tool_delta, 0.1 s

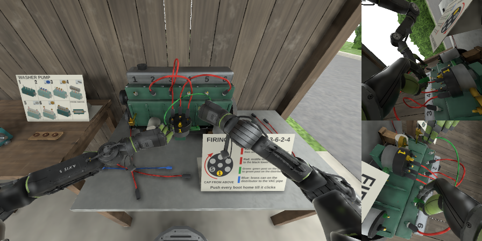R 127 317 431, 26 33 91, -95 -9 31, 8, tips 15 35 124, 24 57 125, 7 59 125, -10 43 56, -22 42 51. L -54 359 362, 40 8 91, -91 18 38, 8, tips 16 -33 124, 24 -57 126, 7 -56 125, -10 -43 56, -22 -42 51. Base. Head 0 41. Camera 673, 0 66 75, 100 0 0

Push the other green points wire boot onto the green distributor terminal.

R499472527496506499492t502521492i498490496m498487493r500500500l500500500 L521472502487500493492t503478491i498512495m499511494r500501501l500500500 B500500500
